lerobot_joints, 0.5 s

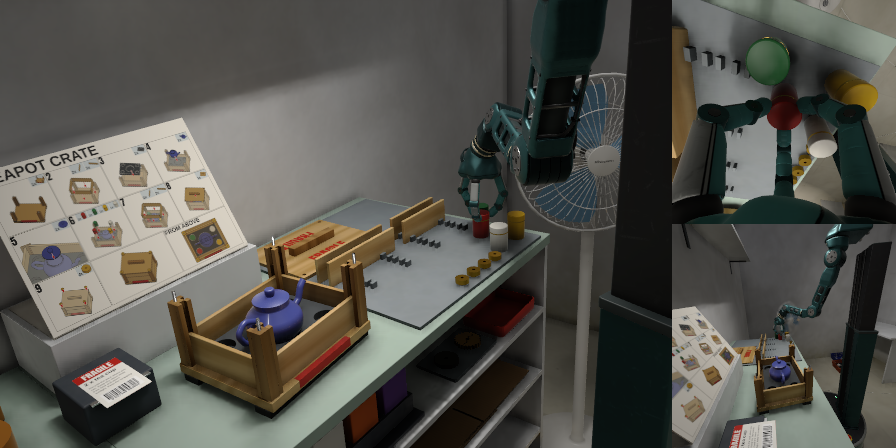R joints 32 16 84 23 -66 143, 482 -207 72, 0 0 -100, -100 -3 0, 32, tips 0 -24 151, 21 12 151, -21 12 151. Torso joints 838. Base. Camera -505 752 619, 81 -46 -37, -53 -84 -11
{"j1.pos": 32.3, "j2.pos": 15.9, "j3.pos": 83.7, "j4.pos": 23.2, "j5.pos": -66.3, "j6.pos": 143.1, "grip.pos": 21, "thumb_x.pos": 0.0, "thumb_y.pos": -23.6, "thumb_z.pos": 150.7, "index_x.pos": 21.3, "index_y.pos": 12.3, "index_z.pos": 151.3, "middle_x.pos": -21.1, "middle_y.pos": 12.2, "middle_z.pos": 150.9, "t1.pos": 837.8, "forward.pos": 0.0, "left.pos": 0.0, "turn_left.pos": 0.0}

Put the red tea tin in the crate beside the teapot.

{"j1.pos": 20.6, "j2.pos": 18.0, "j3.pos": 92.1, "j4.pos": 20.3, "j5.pos": -75.4, "j6.pos": 149.7, "grip.pos": 12, "thumb_x.pos": 0.0, "thumb_y.pos": 1.5, "thumb_z.pos": 137.2, "index_x.pos": -12.3, "index_y.pos": -7.0, "index_z.pos": 128.0, "middle_x.pos": 11.1, "middle_y.pos": -6.0, "middle_z.pos": 129.2, "t1.pos": 837.8, "forward.pos": 0.0, "left.pos": 0.0, "turn_left.pos": 0.0}
